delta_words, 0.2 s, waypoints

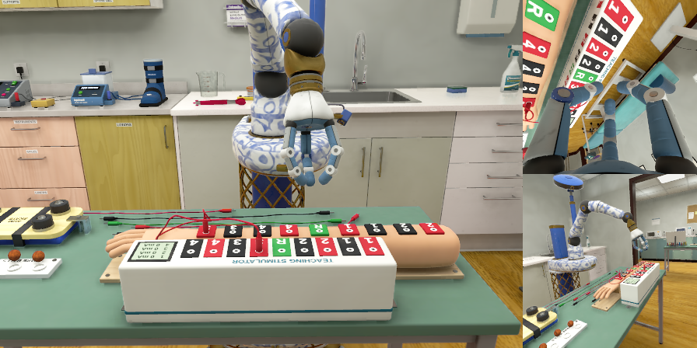R 84 248 664, 3 90 -44, 4 -44 -90, 25, tips 0 -20 147, 18 10 147, -18 10 147. Base. Camera 1297, -1 34 94, 100 2 0

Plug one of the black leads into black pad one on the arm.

R right 12 up 4 away 13 tipaway 5 cw 8 close 1t500499500i500500500m500500500 B500500500
